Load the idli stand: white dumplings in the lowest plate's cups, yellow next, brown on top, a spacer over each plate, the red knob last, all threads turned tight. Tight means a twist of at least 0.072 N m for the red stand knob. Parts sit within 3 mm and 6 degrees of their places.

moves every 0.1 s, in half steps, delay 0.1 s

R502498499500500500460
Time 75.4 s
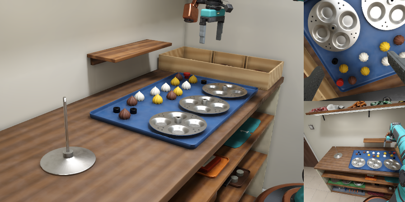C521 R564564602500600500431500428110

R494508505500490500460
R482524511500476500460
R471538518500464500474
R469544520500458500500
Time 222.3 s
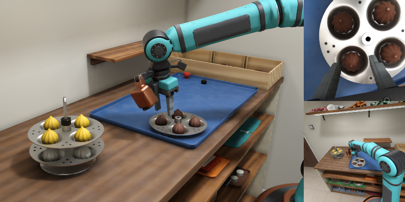C521 R516607513513598512568500426051

R565512499478500525500
R538520499
R517510499494500506500
hold
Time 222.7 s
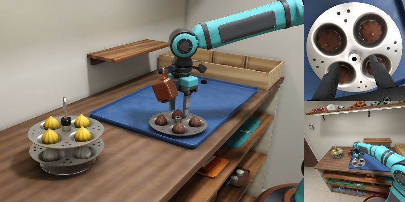C521 R527608513500600501568500426051

hold
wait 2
R502514501500500500494
R502532501
R502542501500500500494
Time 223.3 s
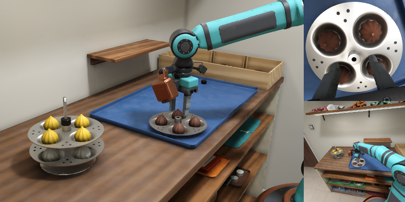C521 R527609513500600500568500426044

R502536501
R504520501500500500494
hold
R502500501500500500494
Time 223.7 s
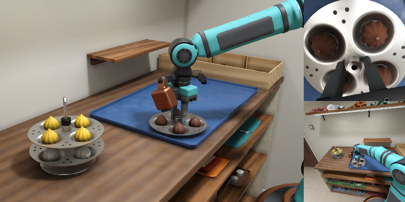C521 R527616513500600500567500426032

hold
R502498499500500500494
hold
R502496499500500500494
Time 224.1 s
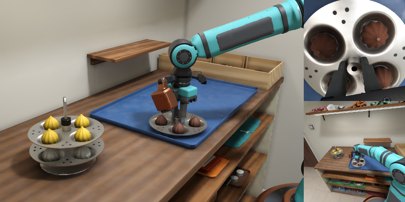C521 R527616513500600500567500426024

R502486501
R502468501
R502448501
R502436501
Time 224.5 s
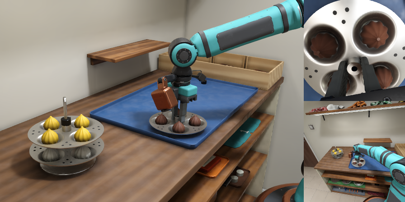C521 R526615513500600500568500426024

R502440501
hold
R502484499
hold
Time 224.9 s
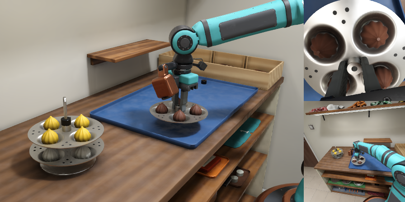C521 R526605513500600500568500426024

hold
hold
R485480487500516500490
R466464473499530502500
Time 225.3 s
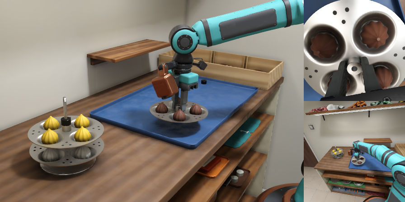C521 R526605513500600500568500426024

R451454462499540502500
R447452461500542500500
R447452461500544500500
R447452461500544500500
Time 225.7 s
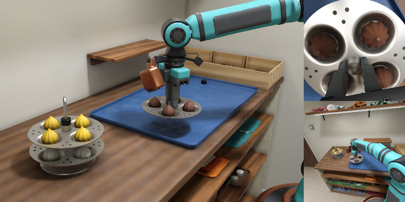C521 R519598507500600500549500413024

R450452460499542502500
R450450460499542502500
R450452460499542502500
R450452460500542500500
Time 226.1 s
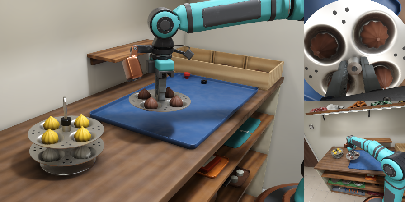C521 R508590500500600500523500403024

R450452460500542500500
R449452461500542500500
R447452461500544500500
R448454459500544500500
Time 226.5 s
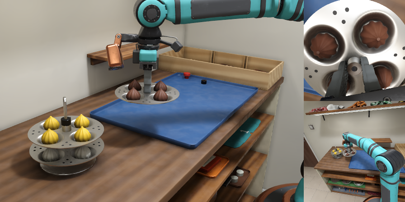C521 R498582492500600500495500400024

R448454459500542500500
R448456459499542502500
R446458458499542502500
R446462458500542500500
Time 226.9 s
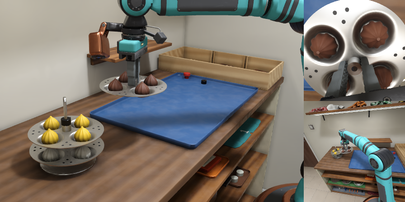C521 R488574485500600500467500406024

R444466458500542500500
R443468455500542500500
R443470453500542500500
R441474453500542500500
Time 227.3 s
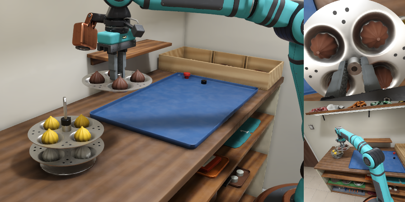C521 R477568477500600500442500418024

R441480455500544500500
R439484454499544502500
R439490452499542502500
R439494452500542500500
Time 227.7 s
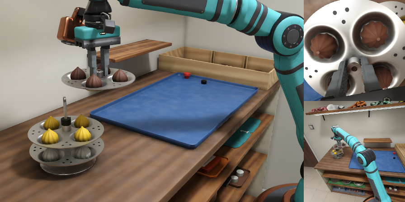C521 R465564468500600500422500438024

R439500452500542500500
R439504454500542500500
R446512458500540500500
R455520463500538500500
